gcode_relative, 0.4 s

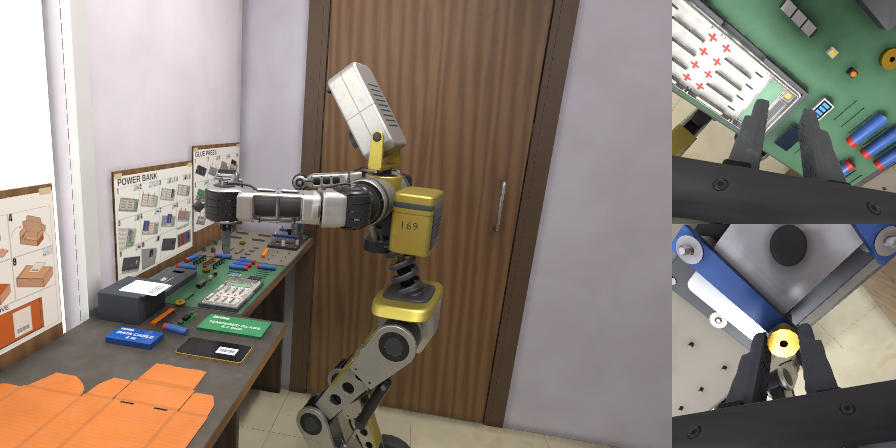R 485 -366 66, 0 0 -100, -33 -94 0, 24. L 469 140 121, 0 0 -100, 65 -76 0, 27. Base. Camera -295 1199 515, 36 -91 -23, -92 -38 7

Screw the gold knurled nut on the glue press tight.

T1 G91 G1 X-0.5 Y-0.2 Z0.0 A0.0 B0.0 C-47.3 S13.3
